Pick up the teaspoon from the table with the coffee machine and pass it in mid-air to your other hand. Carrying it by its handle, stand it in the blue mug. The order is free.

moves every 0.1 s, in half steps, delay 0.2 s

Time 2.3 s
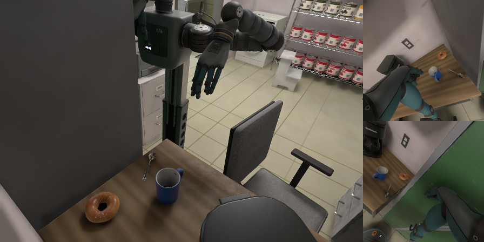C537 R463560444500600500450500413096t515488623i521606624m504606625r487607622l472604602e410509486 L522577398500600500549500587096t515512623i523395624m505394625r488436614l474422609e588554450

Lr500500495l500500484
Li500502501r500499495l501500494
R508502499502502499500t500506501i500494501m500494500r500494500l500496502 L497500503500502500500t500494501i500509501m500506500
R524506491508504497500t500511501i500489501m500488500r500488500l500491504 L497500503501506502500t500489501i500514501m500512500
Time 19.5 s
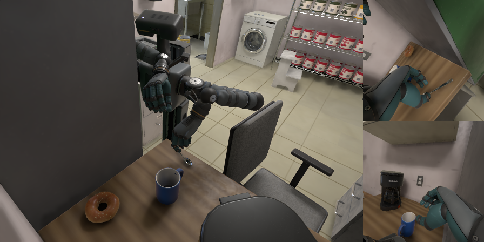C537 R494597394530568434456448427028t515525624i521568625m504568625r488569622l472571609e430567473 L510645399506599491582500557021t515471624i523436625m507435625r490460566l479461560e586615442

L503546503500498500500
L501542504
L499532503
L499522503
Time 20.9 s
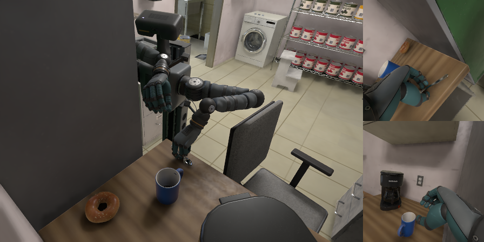C537 R493598394530568434456449427028t515525624i521568625m504568625r488569622l472571609e430567473 L511656399506599491582500558013t515467624i524438626m507440625r490460566l479461560e587614446

Lt500496500i500507500m500505500
Lt500496500i500507499m500505500
Lt500499500i500502499m500501500
Lt501494498i499502498m499502498r500500499l500500499
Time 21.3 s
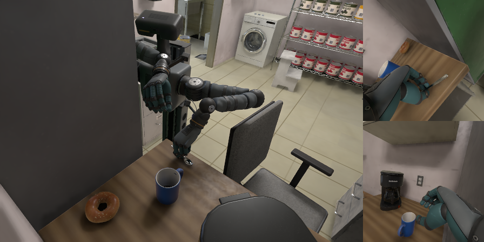C537 R494597394530568434456448427028t515525624i521568625m504568625r488569622l472571609e430567473 L511656399506599491582500558003t515464625i524445626m507446626r490460566l479461560e587614446

Lt501489496i499503498m499503497r500500497l500500497
Ll501500497
Lt501490497i499505499m500504499r500500497
Lt500495498i499504499m500503499r500500497l501499497
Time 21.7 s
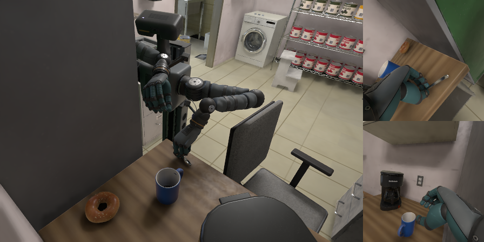C537 R494597394530568434456448427028t515525624i521568625m504568625r488569622l472571609e430567473 L511656399506599491582500558000t515462624i524446625m506447625r490460564l479461558e587614446

Lr500500497
Lt500496499i499504499m500503499r500500497
Lr500500497l500500498
hold
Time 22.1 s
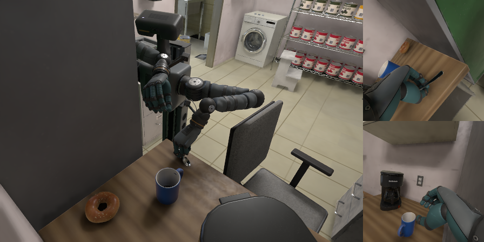C537 R493597394530568434456448427028t515525624i521568625m504568625r488569622l472571609e430567473 L511656399506599491582500558000t515458622i524449625m506449624r491460560l479460555e587614446

Lt500500499i500498499m500497500r499500500l501500500
Lt500509501i501490500m500489501r500500502l500500503
Lt500515501i501485501m500484501r500500506
Lt500514502i500486501m500486501
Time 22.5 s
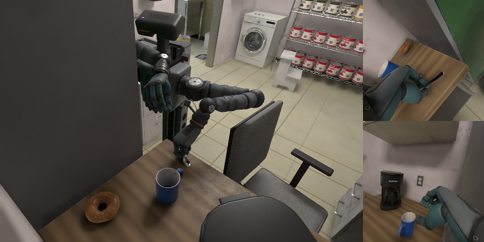C537 R493597394530568434456448427028t515525624i521568625m504568625r488569622l472571609e430567473 L511656399506599491582500558000t515458623i523448625m506448624r490460559l479460554e587614446

Lt500509501l500500502
Lr500500502
Lr500500502l500500502
Ll500500502
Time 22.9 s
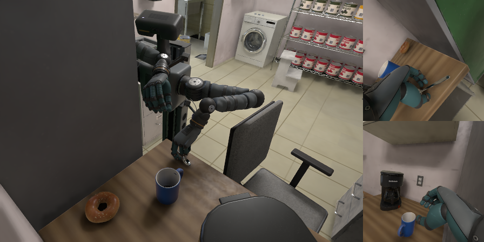C537 R493597394530568434456448427028t515525624i521568625m504568625r488569622l472571609e430567473 L511656399506599491582500558025t515473625i524433625m506433625r491460564l479461557e587614446

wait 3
L499498503
L501496502505500502500
L500492500509500507500
L500490500510500509500
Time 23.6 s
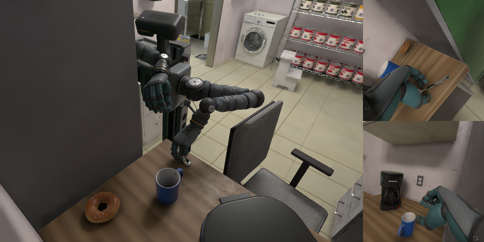C537 R493597394530568434456448427028t515525624i521568625m504568625r488569622l472571609e430567473 L511656399505600493582500558026t515474625i524433625m506432625r491460566l479461559e587614446

L500490500511500507500
L501492502e500508496
L499496503501500502500
hold
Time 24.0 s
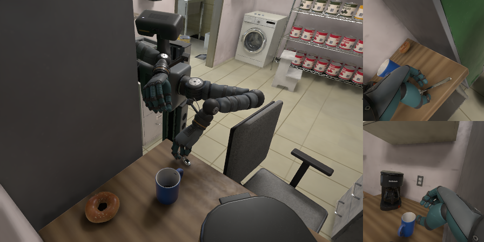C537 R494597394530568434456448427028t515525624i521568625m504568625r488569622l472571609e430567473 L511654398500600500582500558026t515474625i524433625m506432625r491460566l479461559e587614446

L499500503500500500500
Li500499500
Lt500504501i500494502m500504498
Lt500515502i498482503m499516486
Lt500528500i495471500m499523468
Lt500532498i495470497m500518458
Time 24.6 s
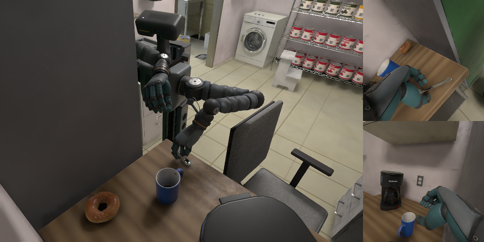C537 R493598394530568434456448427028t515525624i521568625m504568625r488569622l472571609e430567473 L511654398500600500582500558028t515475625i524431626m506433625r491460566l479461559e587615446

Lt500524497i494479496m501508466
Lt500513497i496490497m501502484
Lm500501494
Lm500500496
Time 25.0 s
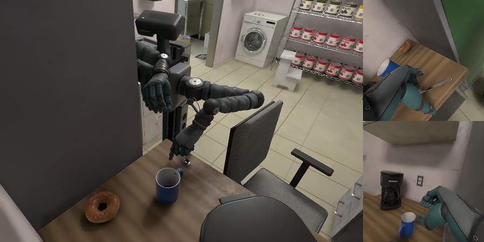C537 R493597394530568434456448427028t515525624i521568625m504568625r488569622l472571609e430567473 L511654398500600500582500558066t515508624i518397625m506456582r491460566l479461559e587615446

Lt500493501i499503501
Lt500487502i499508502
Lt500485500i499511501
Lt500487494i500512501
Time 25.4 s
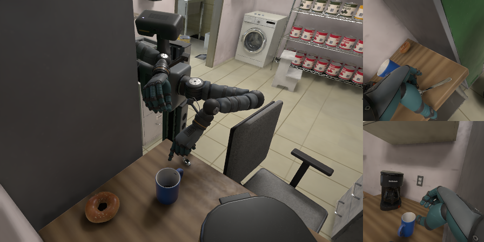C537 R493597394530568434456448427028t515525624i521568625m504568625r488569622l472571609e430567473 L511654398500600500582500558070t515511623i516395624m506457575r491460566l479461559e587615446

Lt500489488i500511494
Lt501489484i500511488
Lt501490488i501512483
Lt501488492i501510487
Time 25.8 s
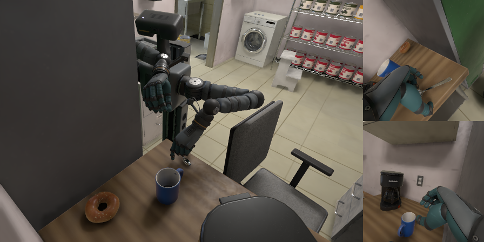C537 R493598394530568434456448427028t515525624i521568625m504568625r488569622l472571609e430567473 L511654398500600500582500558043t515492619i515410625m506456574r491460566l479461559e587615446

Lt501489497i502510493
Lt500494499i501510499
Lt501494500
Lt500498499i501504498m500500499r500499499l500500499
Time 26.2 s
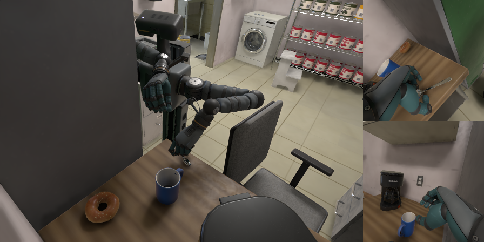C537 R493598394530568434456448427028t515525624i521568625m504568625r488569622l472571609e430567473 L511654398500600500582500558022t517478606i516425608m506456574r491460566l479461559e587615446

Lt499504500i500502500m500500501r499500500l500500501
Lt500501500i500503500m500500501
Lt500498500m500500501r500500501
Lt501496500
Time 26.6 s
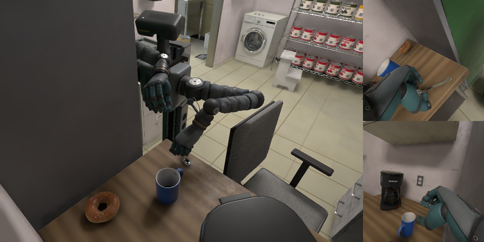C537 R493598394530568434456448427028t515525624i521568625m504568625r488569622l472571609e430567473 L511654398500600500582500558016t517476606i517432607m506457574r490460566l478461559e587615446

Lt500498499i500503499l501500500
Lt501490496i502511495m500500497r500500498l501500498
Lt500499500i500501500m500499500r499500500l500500499
Lt500497500i500502500m500500499r500500499
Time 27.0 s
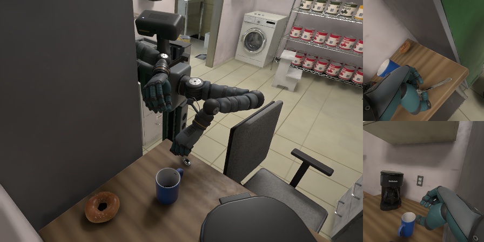C537 R493598394530568434456448427028t515525624i521568625m504568625r488569622l472571609e430567473 L511654398500600500582500558011t517473606i518435607m506457574r490460566l479461560e587615446

Lt500503502i499494502m500500502r500500501
Lt500502501
Lm500500501
Li500499501
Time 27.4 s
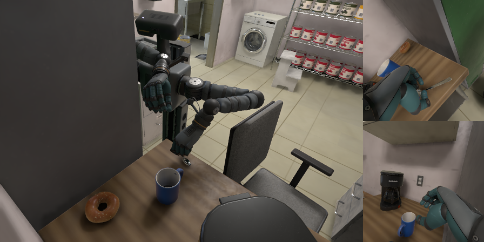C537 R493597394530568434456448427028t515525624i521568625m504568625r488569622l472571609e430567473 L511654398500600500582500558007t517469605i518438607m506456573r490460566l478461559e587615446

L501506502500504500500
L501516504499508498500
L501518504499508498500
L499516503498506501500
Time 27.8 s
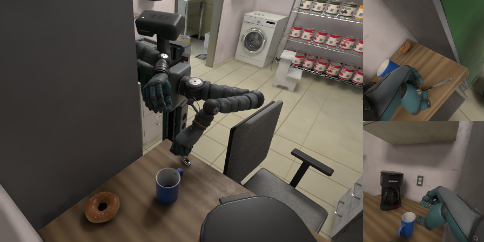C537 R493597394530568434456448427028t515525624i521568625m504568625r488569622l472571609e430567473 L511655398500600500582500557010t517471606i518435608m506457574r490460566l478461559e587615446

L501514502498506501500
L501512502499506498500
hold
L499502503
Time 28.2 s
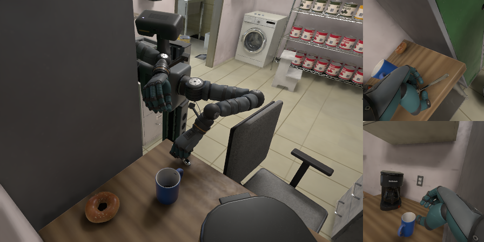C537 R493598394530568434456448427028t515525624i521568625m504568625r488569622l472571609e430567473 L511659398500600499585500552010t517471606i518435608m506457574r490460566l478461559e587615447

hold
hold
Lt500498500i500503500
Lt500495500i500505500
Li500505500
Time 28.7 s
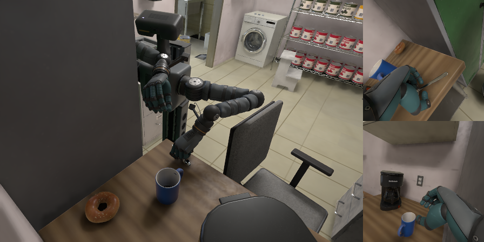C537 R493598394530568434456448427028t515525624i521568625m504568625r488569622l472571609e430567473 L511660398501600499586499551010t517471606i518435608m506457574r490460566l478461559e587615446

Li500505500
Li501506500
Lt500499500
Lt500498500i501506499
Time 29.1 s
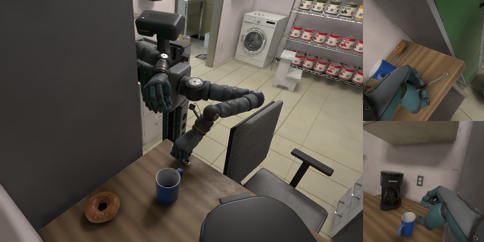C537 R493598394530568434456448427028t515525624i521568625m504568625r488569622l472571609e430567473 L511660398501600499586499551003t517466606i518441608m506457574r490460566l478461559e587615446

Lt500497500i500506499
Lt500497500
Lt500499500
Lt500499499i500501499m500500499r500500499
